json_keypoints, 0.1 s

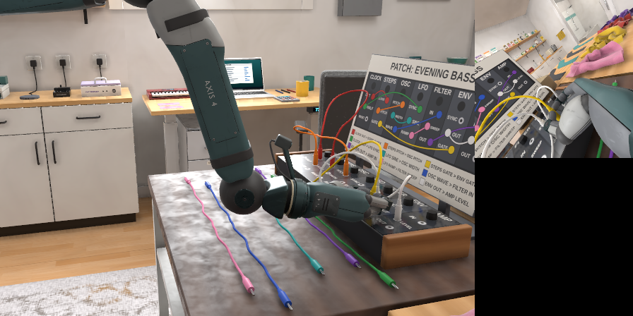R 653 -381 897, 98 4 -18, 2 -100 -7, 0, tips 18 36 106, 19 55 108, 6 45 63. Camera -10 -821 1188, 61 75 -28, 78 -63 -1
{"arm": {"points": [534.6, -385.6, 918.4, 652.4, -371.3, 897.9, 652.9, -391.3, 896.5], "thumb": [18.4, 36.0, 106.0], "index": [18.8, 55.4, 107.5], "middle": [6.3, 44.8, 62.7]}}

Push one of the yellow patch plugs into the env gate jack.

{"arm": {"points": [533.9, -385.4, 927.3, 648.9, -369.8, 895.1, 649.6, -390.2, 894.3], "thumb": [19.1, 44.4, 102.1], "index": [20.7, 46.3, 101.6], "middle": [6.3, 44.6, 62.5]}}
